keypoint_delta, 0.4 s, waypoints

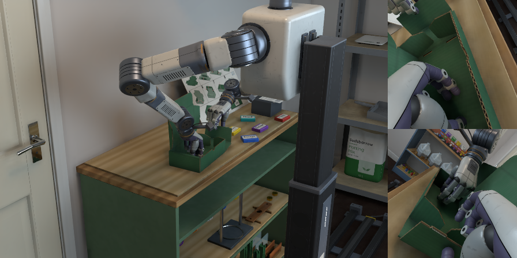R 97 831 2024, -21 91 -35, -44 -41 -80, 26, tips 16 18 107, 16 75 107, 6 44 75, -9 40 66, -21 39 59. L 4 875 1839, 0 100 -9, -33 -8 -94, 33, tips 15 -24 124, 24 -71 125, 6 -72 125, -10 -40 66, -22 -39 60. Base. Camera 903, 0 38 93, 100 0 0

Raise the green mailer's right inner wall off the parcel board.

R466464443493494485497494494t500501500i500501500m500500500r500500500l500500500 L498515499498496483503502500t499500500i501491501m501492504r500500500l500500500 B500500500
